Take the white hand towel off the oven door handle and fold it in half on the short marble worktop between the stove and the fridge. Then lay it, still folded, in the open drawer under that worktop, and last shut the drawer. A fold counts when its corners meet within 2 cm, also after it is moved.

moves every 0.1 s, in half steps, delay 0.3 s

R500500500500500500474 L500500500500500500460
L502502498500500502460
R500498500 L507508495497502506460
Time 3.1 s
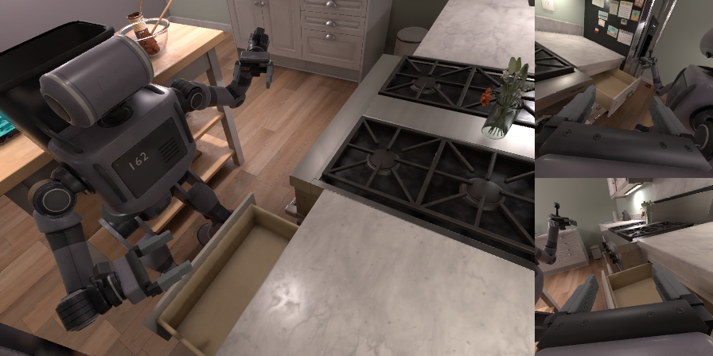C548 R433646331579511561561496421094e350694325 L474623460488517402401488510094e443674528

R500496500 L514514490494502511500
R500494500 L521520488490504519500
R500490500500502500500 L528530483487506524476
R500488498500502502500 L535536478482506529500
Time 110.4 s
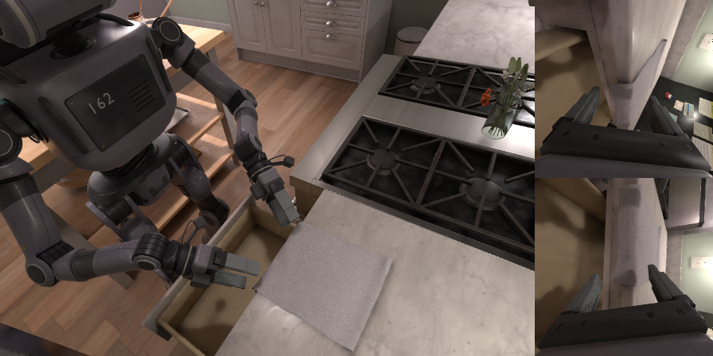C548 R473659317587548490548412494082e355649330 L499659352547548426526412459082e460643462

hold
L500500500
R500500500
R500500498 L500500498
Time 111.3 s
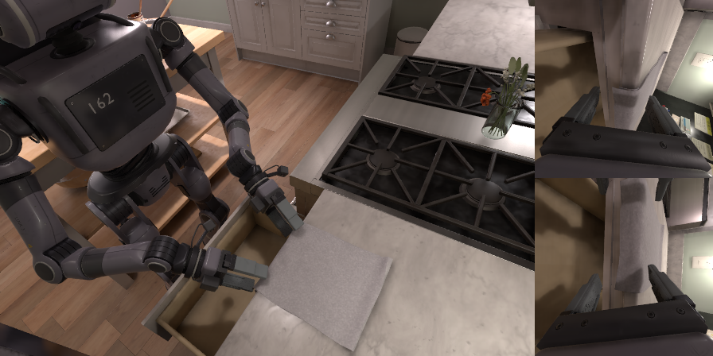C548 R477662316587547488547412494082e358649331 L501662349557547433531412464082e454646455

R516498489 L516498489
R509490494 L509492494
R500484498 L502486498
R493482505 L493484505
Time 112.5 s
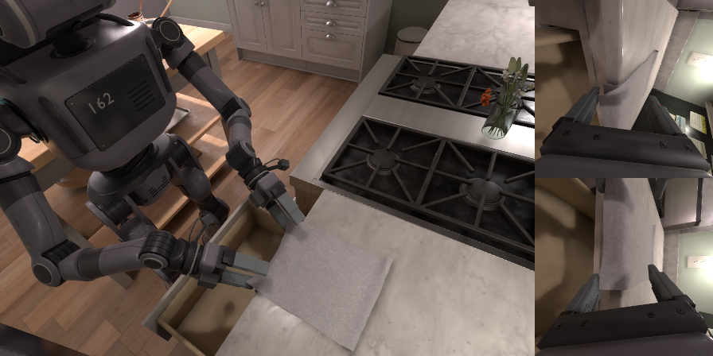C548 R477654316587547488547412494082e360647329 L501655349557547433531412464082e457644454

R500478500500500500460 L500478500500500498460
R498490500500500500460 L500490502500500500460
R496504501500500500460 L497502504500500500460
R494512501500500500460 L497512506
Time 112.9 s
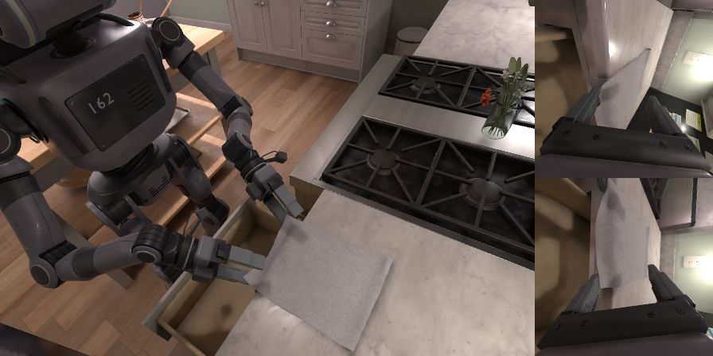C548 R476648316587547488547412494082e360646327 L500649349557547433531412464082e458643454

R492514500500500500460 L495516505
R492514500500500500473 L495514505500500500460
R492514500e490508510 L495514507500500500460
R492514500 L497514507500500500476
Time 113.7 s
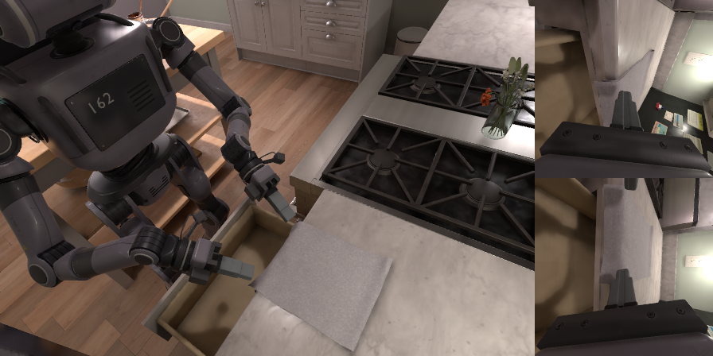C548 R474652316587547488547412494000e357647329 L499652351557547433530412464000e457644456

hold
hold
hold
hold
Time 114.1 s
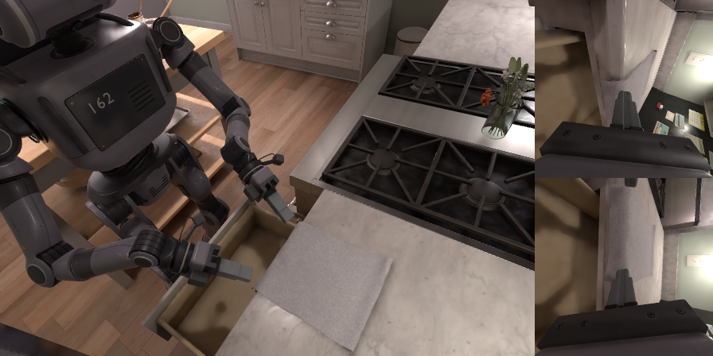C548 R473654316587547488547412494000e356648329 L498654352557547433530412464000e456645458

hold
hold
hold
hold
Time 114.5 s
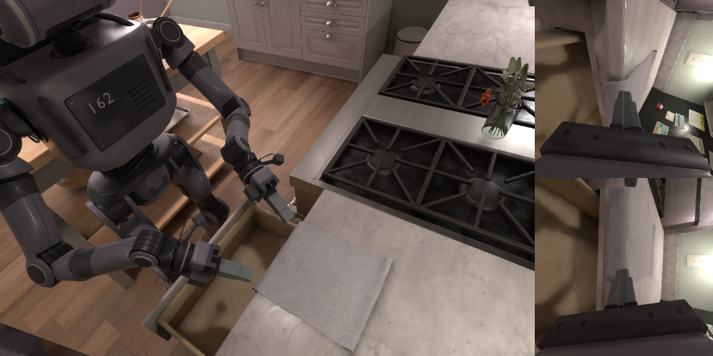C548 R473654316587547488547412494000e356648329 L498654352557547433531412464000e456645458

hold
hold
hold
hold
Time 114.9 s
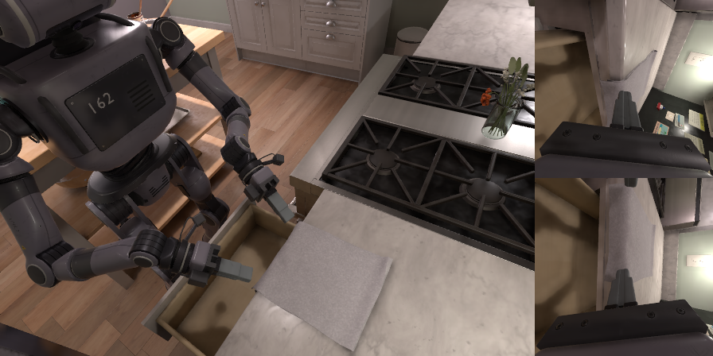C548 R473654316587547488547412494000e356648329 L498654352557547433530412464000e456645457

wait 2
L493504503504504501500
L484506507507508503500
L475510512515514507500
L466514516521518510500
L460514519524522511500
L458516521526524511500
L458516521526526511500
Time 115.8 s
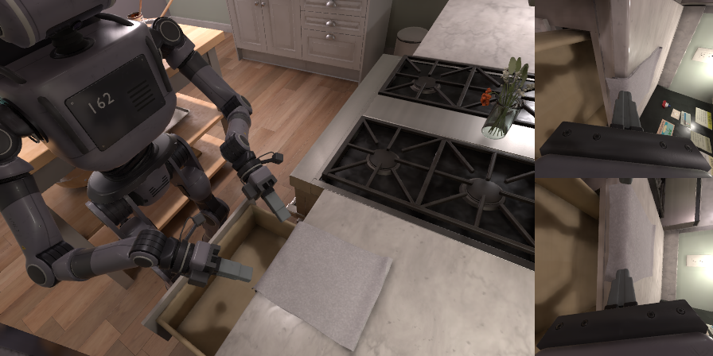C548 R473654316587547488547412494000e356648329 L495655353552553433531415457000e458644459

L457518523526524511500
L459516523526524511500
L457516523526524511500
L459520523526524511500
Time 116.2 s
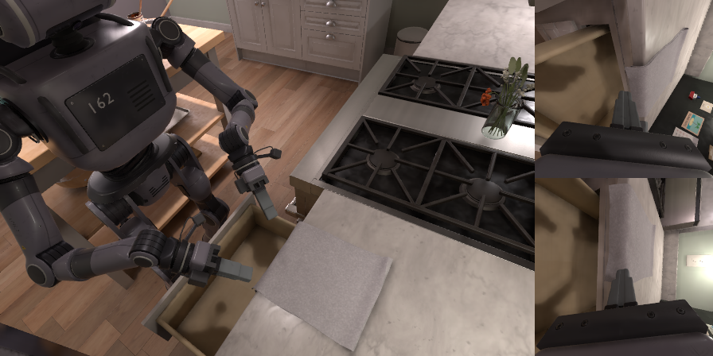C548 R473654316587547488547412494000e356648329 L487658358536568436529427438000e463641461

L461530521527522509500
L466550520529520507500
L466568518531518508500
L470584517531518506500
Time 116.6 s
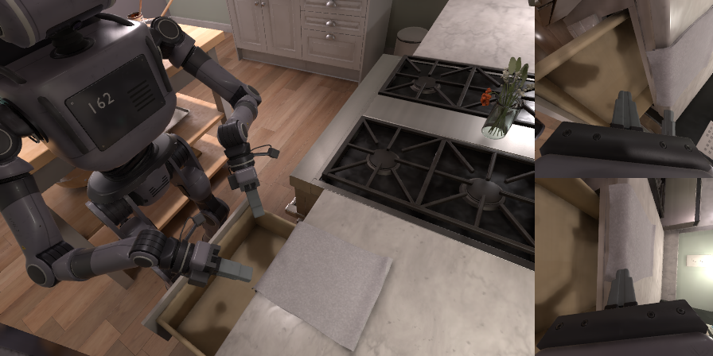C548 R473654316587547488547412494000e356648329 L477662362519582446522443421000e466637460

L470588517530516504500
L468580520528514503500
L463562526522514502500
L456538530516512501500
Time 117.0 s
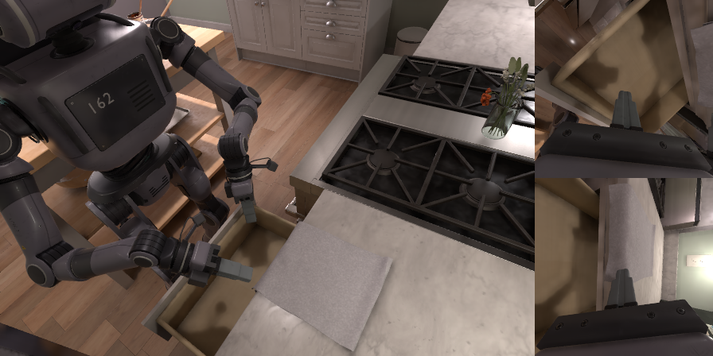C548 R473654316587547488547412494000e356648329 L470675367507593464513463408000e466637457

R500500502 L449518535510510500500
L444506538506510501500
L437502545506510501500
L437502545504508501500
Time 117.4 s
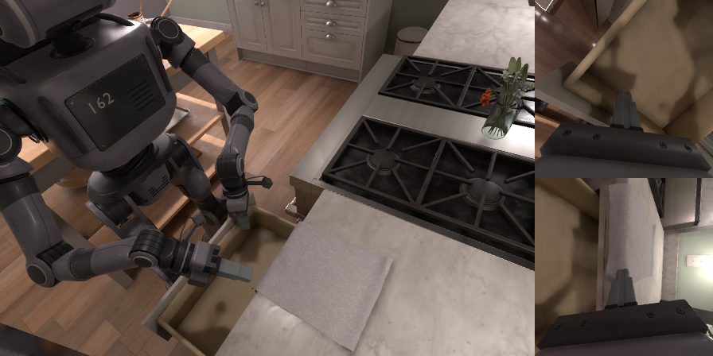C548 R473654316587547488547412494000e356648329 L463689372503598480504480402000e463639454

L439502546504508501500
L443502542506508501500
L448502541506508501500
L460502531504506501500
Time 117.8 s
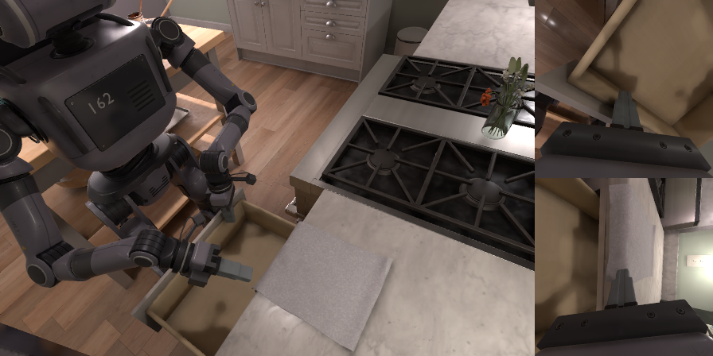C548 R473654316587547488547412494000e356648329 L450689380502598483497483402000e461642459

L471502523504504501500e490510510
L488500512502502500500e493508505
hold
L500500502
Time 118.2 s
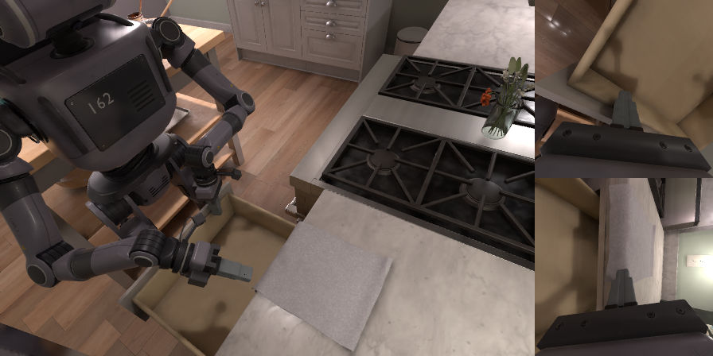C548 R473654316587547488547412494000e356648329 L440689387501599485491485401000e460644463

hold
L502498502500500500500
L507484497496494499500
L518466493492488500500
L532440484484478501500
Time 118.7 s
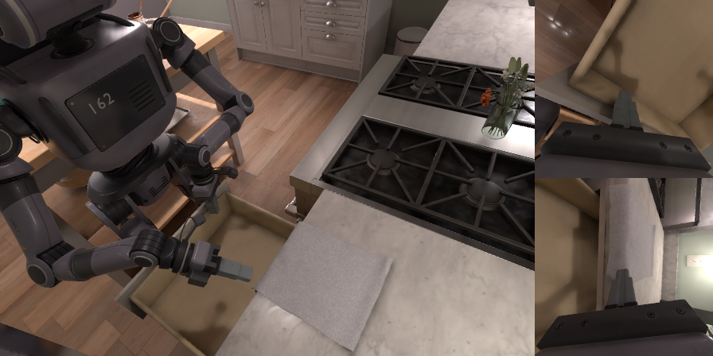C548 R473654316587547488547412494000e356648329 L438690388501599486490486401000e459645463

R498500500500500500540 L541426477476470500540
R496502501500500498540 L550428473470468496540
R494502501501500496540 L557444468468470496540
R491504502501500496540 L562462463467474494540
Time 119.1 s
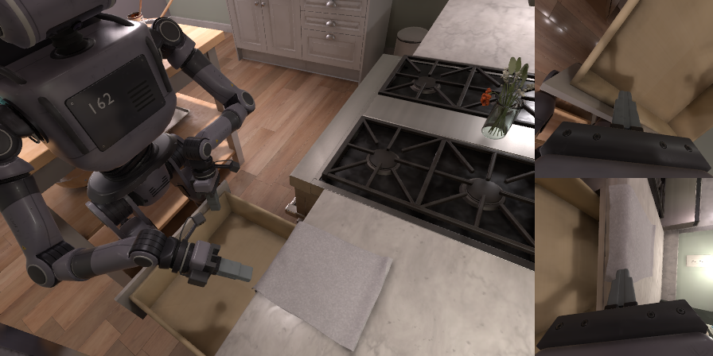C548 R473654316587547488547412494000e356648329 L441683387502598480499480402000e460644465

R489506504501500496540 L565474459467474492538
R487506504499498496540 L567478460465474489500
R487504502499498496532 L569478460465474489500
R487504504499498496500 L568478462465476489500
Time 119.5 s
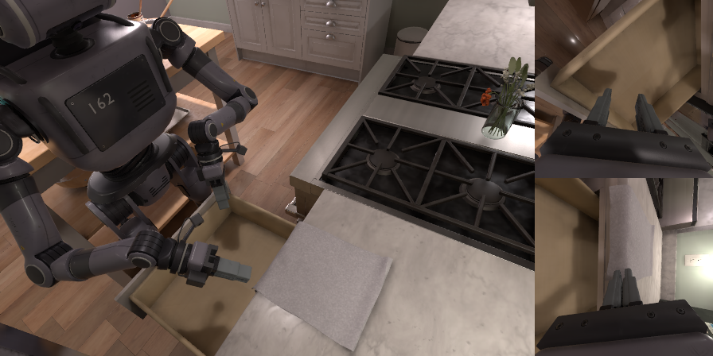C548 R471654317588546488545411494022e354648329 L453670380512590459518457411043e462643468

R489504504499500496500 L568478462465476489500
R493508503499500494500 L567482460466476487500
R498510502500498492500 L567486458466474486500
R504514499500498490500 L567492456467474482500
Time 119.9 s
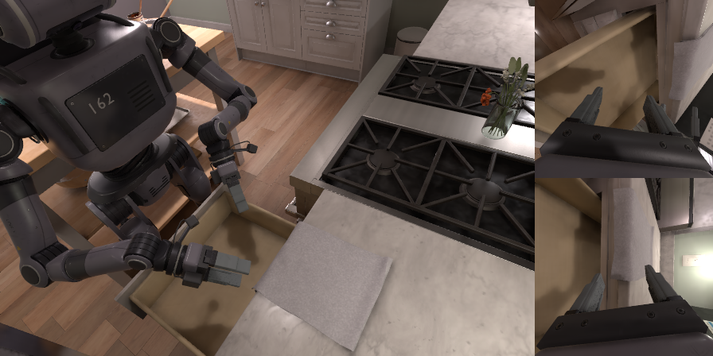C548 R469655317590543489542410495072e349649330 L467666371528576442529435430072e461644471

R510514500500498490500 L565494455469474480500
R514514501498498487500 L565498455471474478500
R514514499498498487500 L563498457471476478500
R517512495500500490500 L556498460475480481500
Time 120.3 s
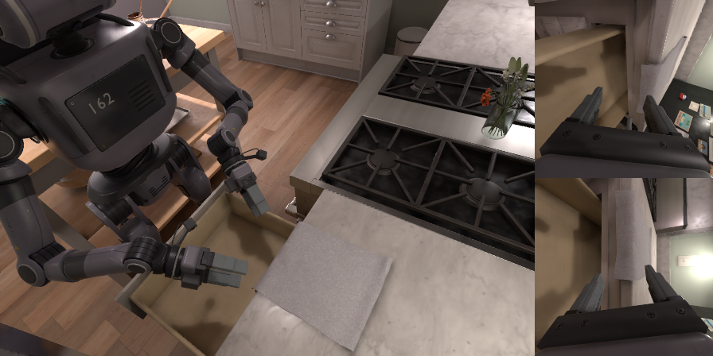C548 R468657318592537490537407496072e347650331 L482663363547556432531417454072e457647470

R522506490499500494500 L551496465483484485500
R529502485 L542496471491490492500
R532500480 L533496476496496497500
R528496483500500498500 L524496482498500500500
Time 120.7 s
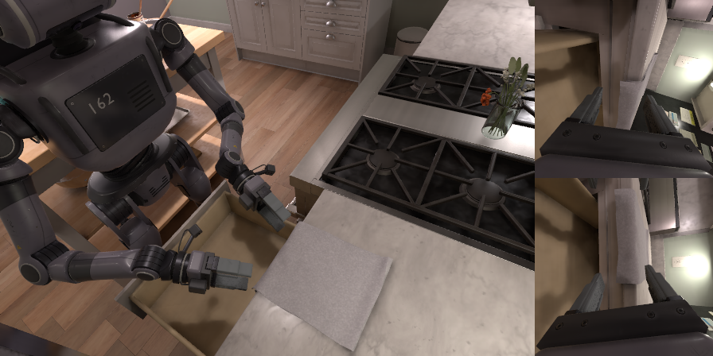C548 R471660317595529490529404497072e348650332 L495662354566533432523406476072e449651461

R519498487 L514498488
L507498495
hold
L500500500
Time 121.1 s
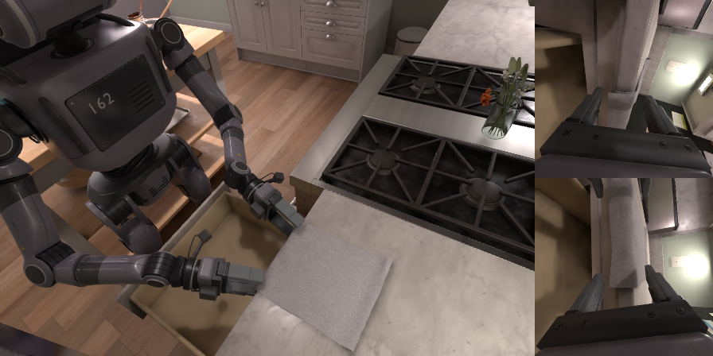C548 R477660313596528490528404497072e354648329 L503662348570528434520404481072e449649455

hold
R500498500
R500492500 L500494500
R498484502 L498486502
R493480503 L495480503
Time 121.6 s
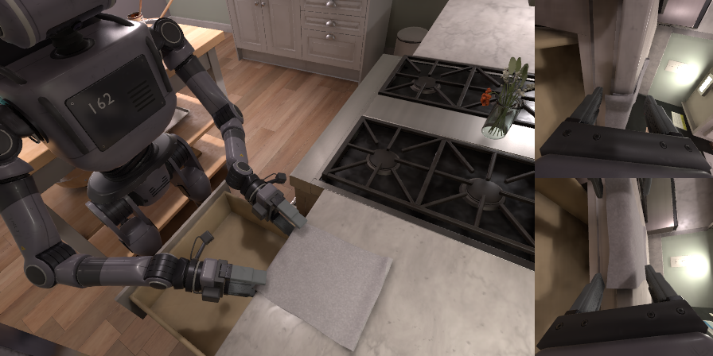C548 R478660313596528490527404497072e355648328 L504661348569528434520404481072e450649454

R489480506 L491480506
R486482510 L486482512
R484484511 L483484515
R484482509 L481482513
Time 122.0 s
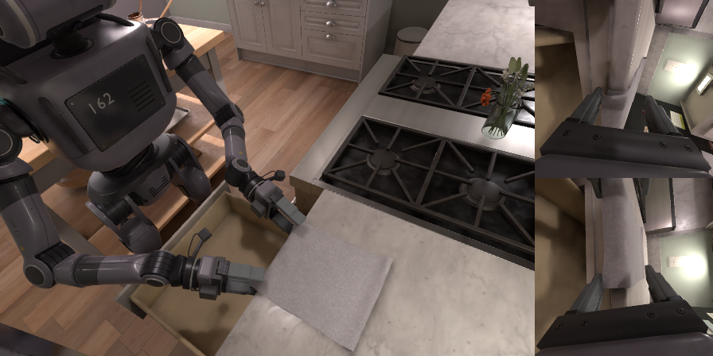C548 R478657313596528490527404497072e354648328 L503658348569528434520404481072e450648454

R486480508 L484478511
R488476508 L488474508
R493474505 L493472505
R500472500 L500470500
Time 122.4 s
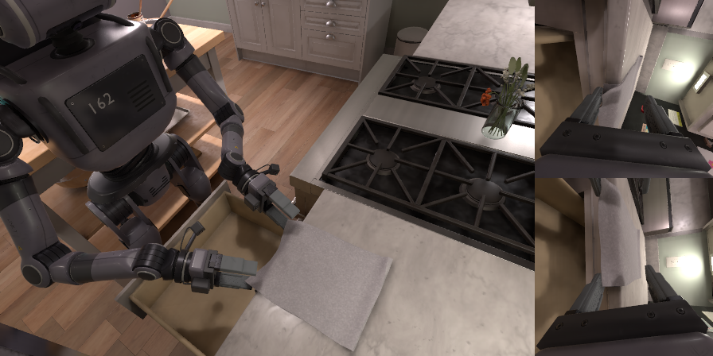C548 R474653315596528490527404497072e351649329 L499654351569528433520404481072e450649457

R507474497 L505474497
R511482494 L511482494
R514492490 L512490492
R511498494 L509494494
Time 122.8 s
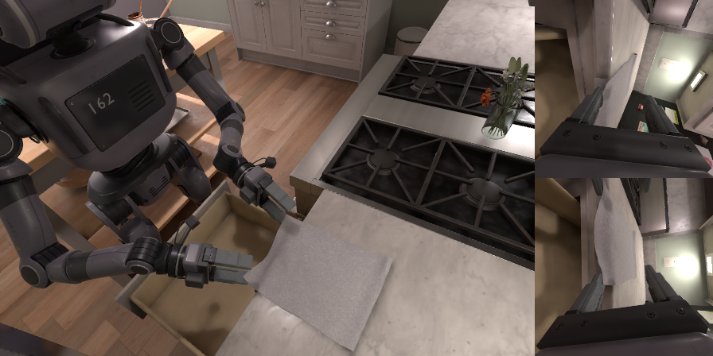C548 R473647316596528490527404497072e351649329 L499648351569528434520404481072e451649457

hold
R500500500
hold
hold
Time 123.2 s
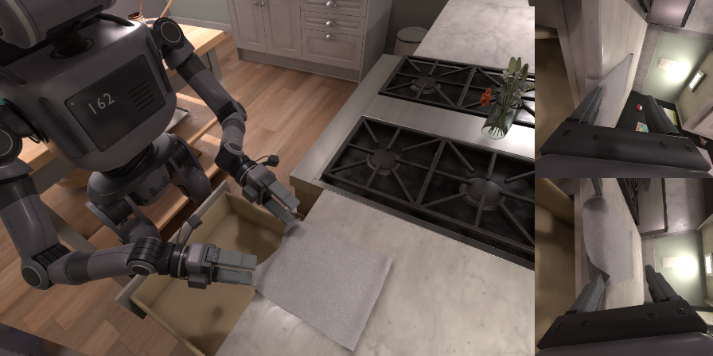C548 R476646315596528490527404497072e353647327 L501646350569528434520404481072e453647456

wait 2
R500504500 L491500506
R500510502 L481500513
R497514504 L477508516
R498514502 L481518515
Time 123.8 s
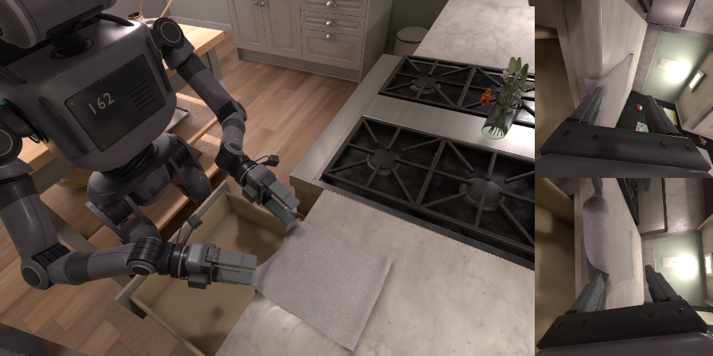C548 R476646315596528490527404497072e353647327 L501646350569528434520404481072e453647456

R498514500 L488532508
R500512500 L498540502
R500510500 L501540496
R500506500 L503532494
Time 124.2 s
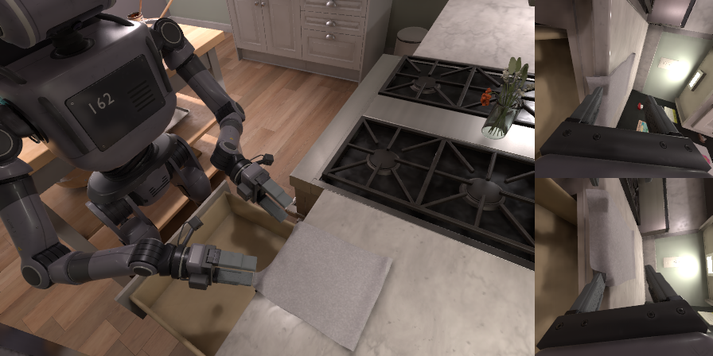C548 R475648315596528490527404497072e353648328 L496648353569528434520404481072e450649459

L503518496
hold
hold
hold
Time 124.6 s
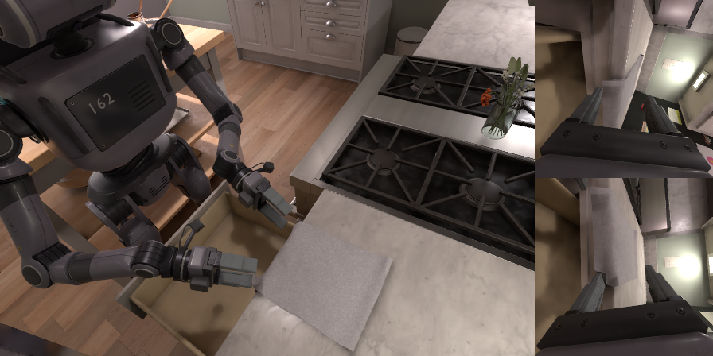C548 R475650315596528490527404497072e352648328 L496656353569528434520404481072e448651459

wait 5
R488504508 L502508500
R479510514 L502514498
R477524514 L505518497
R484536509 L507518493
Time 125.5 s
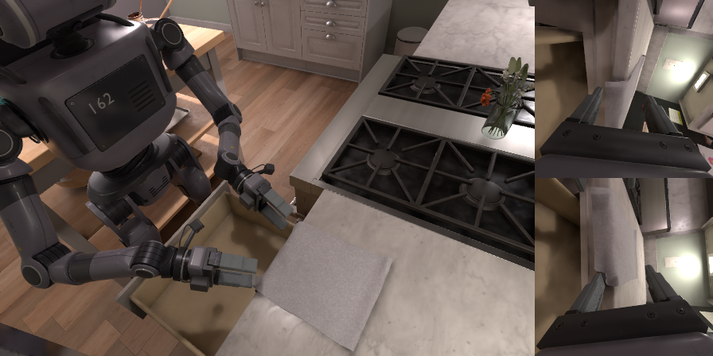C548 R475650315596527490527404497072e352648328 L496657353569528433520404481072e448651459

R500544502 L514516488
R514540492 L521510484
R525526484 L526504482
R528514481 L526500482
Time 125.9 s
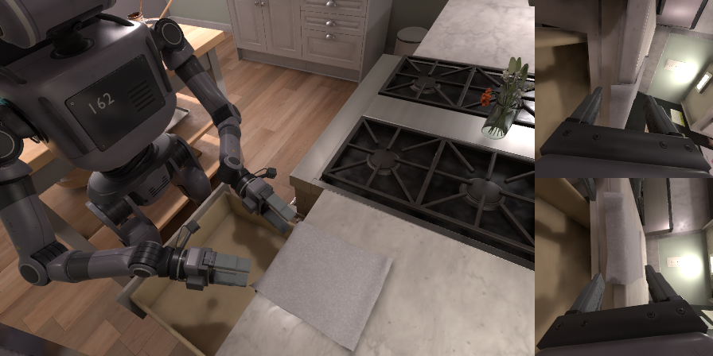C548 R471656317596528490527404497072e348650331 L498661352569528434520404481072e447651459

R528506481 L521500484
R525504484 L517500487
L509500494
R504498499
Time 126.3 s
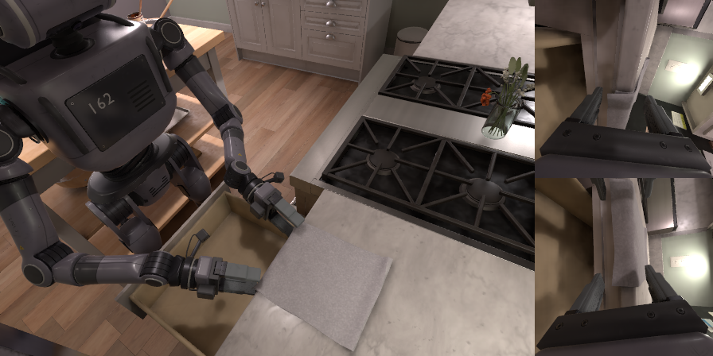C548 R476661314596527490527404497072e351649330 L503661348569528434520404481072e449649455

L500498500
hold
hold
R500500500 L500500500
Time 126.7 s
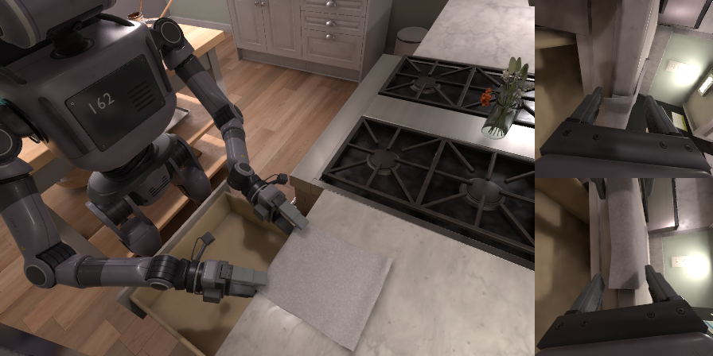C548 R479661313596528490527404497072e355648328 L505661347569528434520404481072e450648453

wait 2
R502494498 L500496500
R505488497 L500490500
R503484496 L500488500
R500486500 L500490500
R496490501 L498494502
R493492505 L493496505
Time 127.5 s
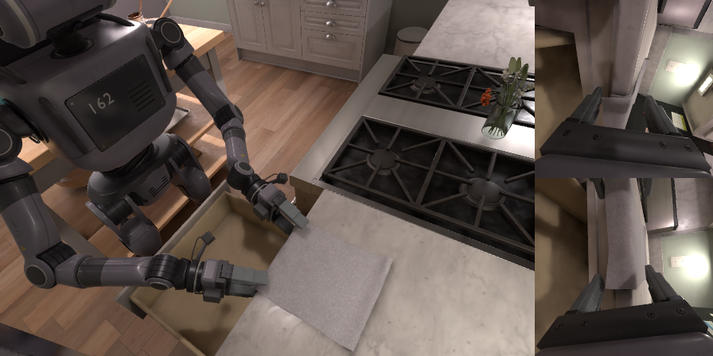C548 R479660312596527490527404497072e355647328 L505660347569528434520404481072e450648453

R489492506 L491496506
R489492506 L490494508
R491490506 L490492508
R491492506 L491492506
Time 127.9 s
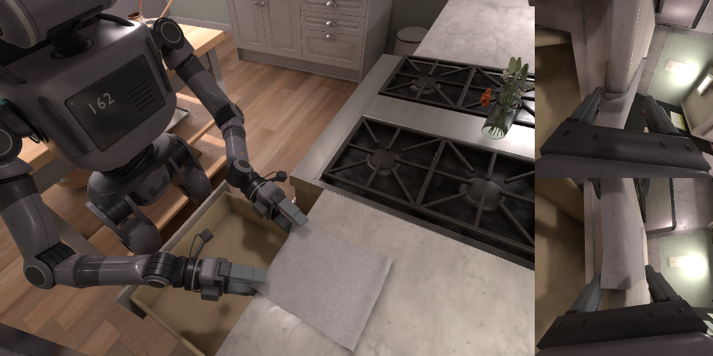C548 R479657313596527490527404497072e355647328 L504659347569528434520404481072e450648453

R491490506 L493492507
R493490505 L493492505
L495494503
hold
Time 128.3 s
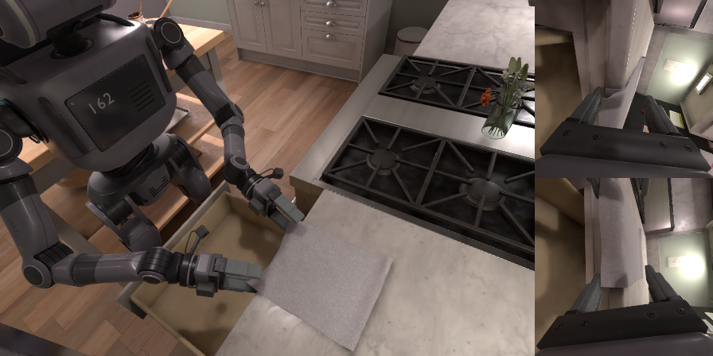C548 R476656314596528490527404497072e353648329 L502657349569528434520404481072e450649455

hold
R500500500
hold
R498498500
R496492501 L498492502
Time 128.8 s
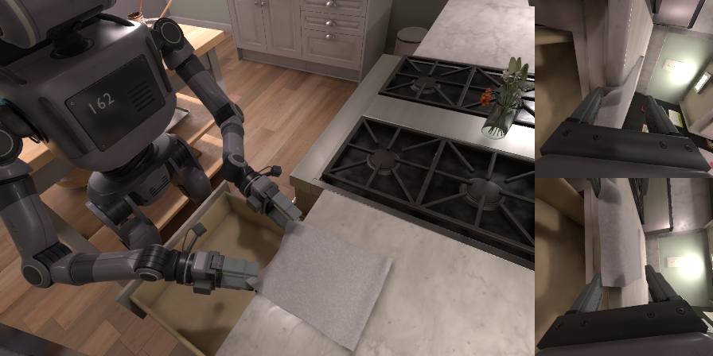C548 R475654315596528490527404497072e352648329 L501656350569528434520404481072e450649456

R493484505500500500486 L495484503500500500486
R493480505 L495480503
R495482503500500500472 L495480503500500500472
R498486502 L498484502
R498488502500500500464 L498490502500500500460
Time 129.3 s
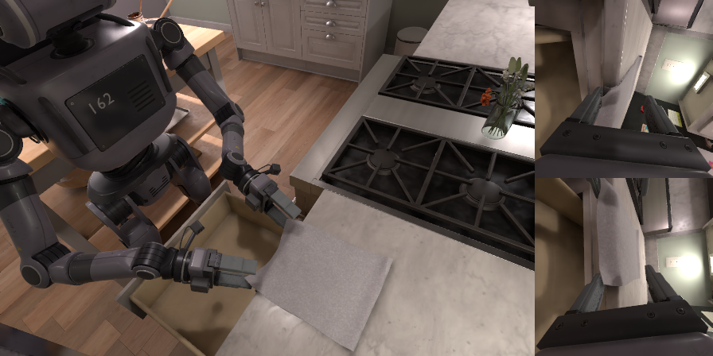C548 R474652315596527490527404497072e351648329 L501654350569528434520404481072e450649456

R498498500 L500500502500500500476
R496510499500500500486 L497510504500500500484
R496518501 L497516504
R496516501500500500484 L497518504500500500492
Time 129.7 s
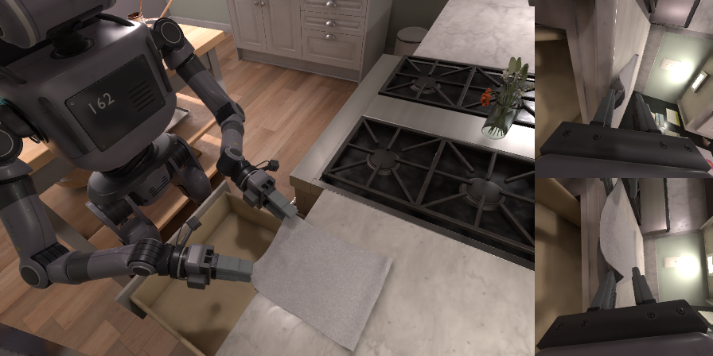C548 R474649316596528490527404497030e351648328 L500651350569528434520404481030e451648456

R496514501 L498516502500500500492
R496514501 L498514502500500500495
R496516501 L495514503
R496514499 L495514503
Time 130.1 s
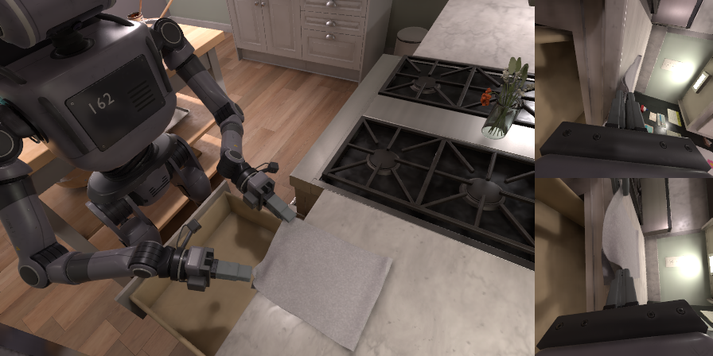C548 R473652316596528490527404497000e350649329 L499654351569528434520404481006e450649457

R496512499 L498512502
R498508500 L500508500
R498506500 L500506502
R498506500 L500506502
